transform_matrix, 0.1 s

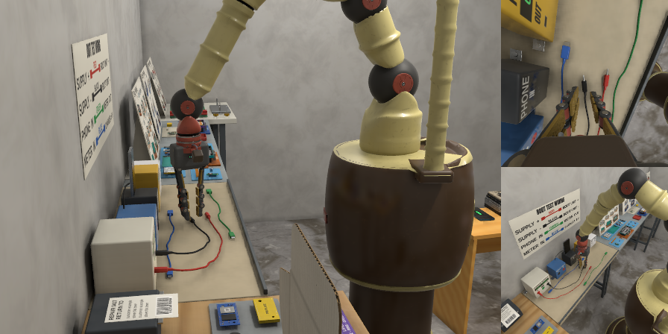R 565 93 41, -1 0 -100, -92 -40 1, 24. Base. Camera 401 1433 538, 1 -96 -27, -100 -1 -1
matrix: 0.403 -0.915 -0.012 0.565 -0.915 -0.403 0.000 0.093 -0.004 0.011 -1.000 0.041; gripper: 0.024
base: 0.000 0.000 0.000

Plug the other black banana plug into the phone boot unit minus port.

matrix: 0.422 -0.907 -0.009 0.567 -0.907 -0.422 -0.001 0.090 -0.003 0.009 -1.000 0.029
